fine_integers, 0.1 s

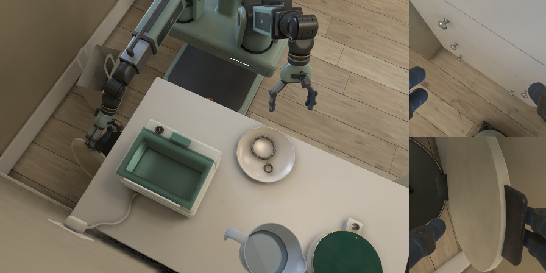R 713 -205 574, 67 -8 -74, 73 -10 68, 63, tips 0 -40 145, 12 41 146, -12 40 146. L 410 395 895, 42 27 -87, 53 -85 0, 99, tips 0 59 146, 12 -58 147, -12 -58 146. Camera 951 328 1797, -34 -13 -93, -43 90 3
71314,-20459,57392,18857,16579,6505,6323,0,-4001,14535,1152,4070,14640,-1151,3993,14649,41012,39531,89502,-27896,-7948,-7451,9943,0,5877,14558,1151,-5787,14680,-1152,-5766,14648

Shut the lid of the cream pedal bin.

66388,-19576,55483,19157,16860,6151,7045,0,-4527,14547,1152,4440,14634,-1151,4404,14647,40997,39527,89513,-27896,-7948,-7457,9990,0,5900,14553,1151,-5792,14673,-1151,-5822,14642
